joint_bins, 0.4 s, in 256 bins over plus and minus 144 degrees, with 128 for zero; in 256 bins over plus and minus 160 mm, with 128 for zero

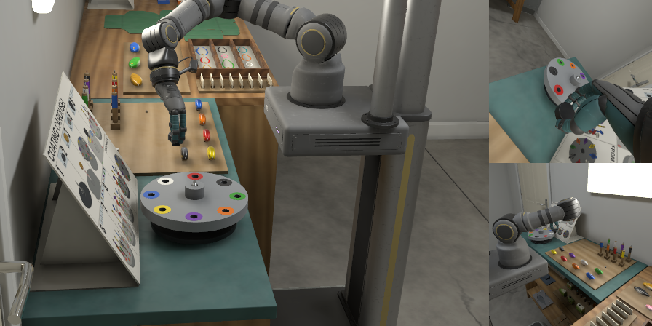R joints 36 74 84 99 -48 55 -49, 431 234 128, 0 0 -100, -17 99 0, 28, tips 13 17 104, 18 59 106, 3 57 105. Torso joints 581. Base. Camera 529 1759 785, -15 -89 -43, -99 14 5

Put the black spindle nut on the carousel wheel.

110 131 129 111 129 139 119 43 128 128 128 128 128 128 128 128 128 128 128 128 128
